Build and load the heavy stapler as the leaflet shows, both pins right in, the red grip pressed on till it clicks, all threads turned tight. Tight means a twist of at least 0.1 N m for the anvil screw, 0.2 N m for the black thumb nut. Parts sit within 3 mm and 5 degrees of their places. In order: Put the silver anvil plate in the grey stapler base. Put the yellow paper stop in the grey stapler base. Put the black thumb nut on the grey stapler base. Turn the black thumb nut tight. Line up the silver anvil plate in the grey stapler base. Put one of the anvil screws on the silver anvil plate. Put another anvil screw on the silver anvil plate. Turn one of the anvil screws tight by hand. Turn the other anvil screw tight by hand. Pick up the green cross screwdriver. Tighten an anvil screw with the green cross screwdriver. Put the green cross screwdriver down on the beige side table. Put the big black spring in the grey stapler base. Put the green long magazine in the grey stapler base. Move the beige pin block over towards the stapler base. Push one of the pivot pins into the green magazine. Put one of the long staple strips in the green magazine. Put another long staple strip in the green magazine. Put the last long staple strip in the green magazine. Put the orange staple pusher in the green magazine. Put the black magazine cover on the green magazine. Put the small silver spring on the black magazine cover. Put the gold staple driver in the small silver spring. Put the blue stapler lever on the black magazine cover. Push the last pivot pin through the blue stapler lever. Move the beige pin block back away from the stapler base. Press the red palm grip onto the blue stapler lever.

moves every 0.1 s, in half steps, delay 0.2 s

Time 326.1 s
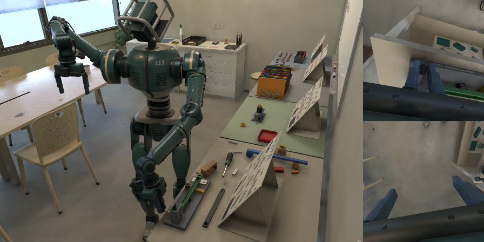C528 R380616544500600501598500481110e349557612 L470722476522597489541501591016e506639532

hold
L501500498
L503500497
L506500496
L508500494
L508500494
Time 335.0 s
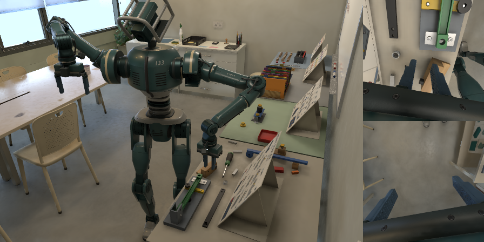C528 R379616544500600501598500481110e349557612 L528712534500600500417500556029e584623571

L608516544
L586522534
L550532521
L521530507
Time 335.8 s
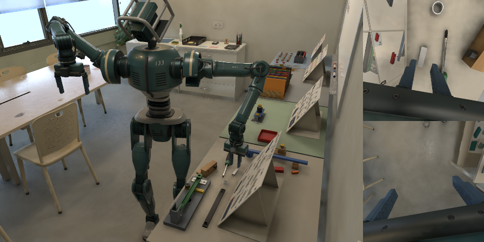C528 R379616544500600501598500481110e349557612 L559722548500600500417500556029e590612589

L504530493
L504532495500498500500
L501526498
L500522500
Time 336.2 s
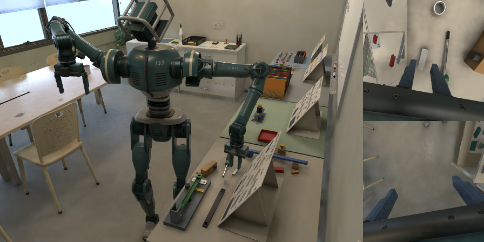C528 R379616544500600501598500481110e349557612 L559725547500600500417500556029e590614587

L500520500
L502512501
L500504500
hold
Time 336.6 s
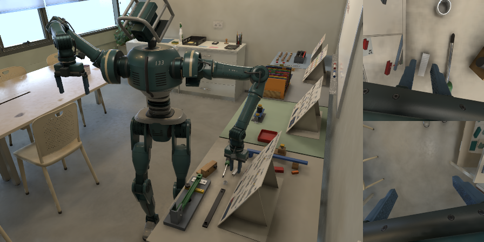C528 R379616544500600501598500481110e349557612 L559730547500600500417500555029e589617584

L500500500500500500478
hold
hold
hold
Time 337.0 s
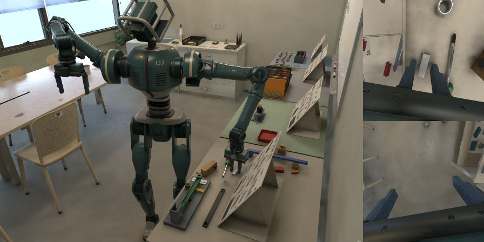C528 R379616544500600501598500481110e349557612 L560731547500600500417500555024e589617584

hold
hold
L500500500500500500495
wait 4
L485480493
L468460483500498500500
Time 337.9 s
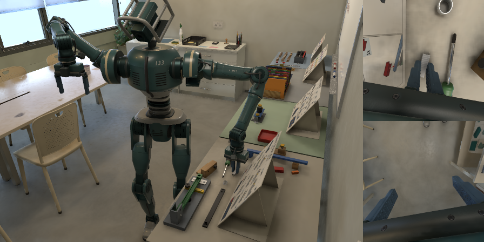C528 R379616544500600501598500481110e349557612 L560731547500600500417500555012e589617584

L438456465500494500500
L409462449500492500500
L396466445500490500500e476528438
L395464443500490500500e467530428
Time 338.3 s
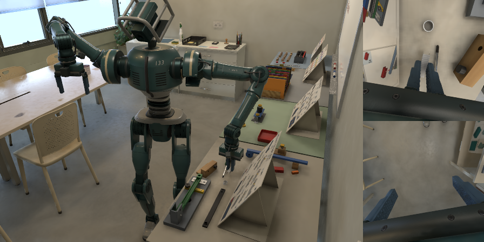C528 R379616544500600501598500481110e349557612 L549723541500600500415500553012e589617583

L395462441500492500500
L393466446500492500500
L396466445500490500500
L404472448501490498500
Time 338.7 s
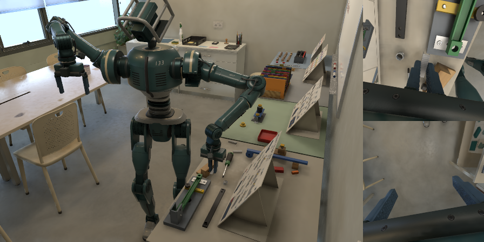C528 R379616544500600501598500481110e349557612 L529716530500600500412500547013e582624569

L434496464
L466520483
L489522494499500502500
hold
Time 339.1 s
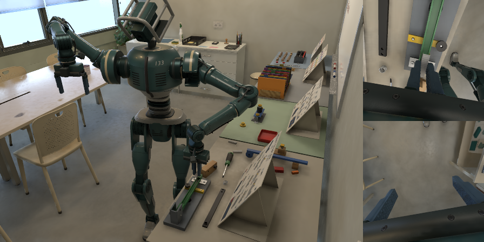C528 R379616544500600501598500481110e349557612 L508712519501600500409500542012e571630554

hold
hold
hold
L501502498504498508500
L501504496507498517500
